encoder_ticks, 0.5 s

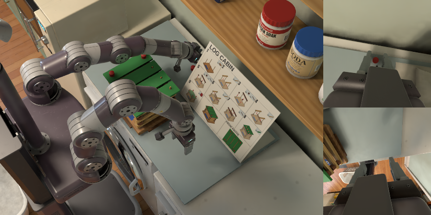R joints 15 7 33 105 0 35 -15, 382 -272 214, 0 1 -100, 0 -100 -1, 68. L joints -10 81 13 32 -38 12 44, 765 97 74, 71 1 -71, 1 -100 0, 34. Torso joints 811. Base. Camera -53 -846 1694, 27 43 -86, 82 -57 -3
2215,2125,2426,3245,2053,2445,1874,68,1937,2972,2192,2410,1621,2186,2549,34,811,0,0,2048

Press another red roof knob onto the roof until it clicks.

2215,2113,2427,3239,2053,2461,1875,68,1937,2989,2186,2398,1622,2186,2549,34,804,0,0,2048
